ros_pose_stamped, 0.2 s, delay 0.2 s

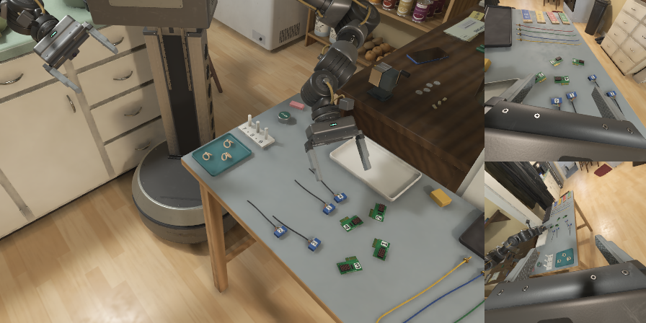R 470 -23 1101, 43 83 -37, 73 -56 -39, 110. L 549 552 903, 80 31 -51, 35 -94 -2, 110. Camera 1165 385 1572, -68 -8 -73, -10 99 -1
right_pose: {position: {x: 0.4699, y: -0.0232, z: 1.1007}, orientation: {x: -0.782, y: -0.267, z: -0.407, w: 0.389}}
right_gripper: {position: 0.1100}
left_pose: {position: {x: 0.5485, y: 0.5518, z: 0.9031}, orientation: {x: -0.856, y: -0.147, z: -0.486, w: 0.098}}
left_gripper: {position: 0.1100}

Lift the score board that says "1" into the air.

right_pose: {position: {x: 0.4696, y: -0.0234, z: 1.1007}, orientation: {x: -0.782, y: -0.267, z: -0.407, w: 0.388}}
left_pose: {position: {x: 0.5313, y: 0.5870, z: 0.8847}, orientation: {x: -0.851, y: -0.227, z: -0.457, w: 0.123}}
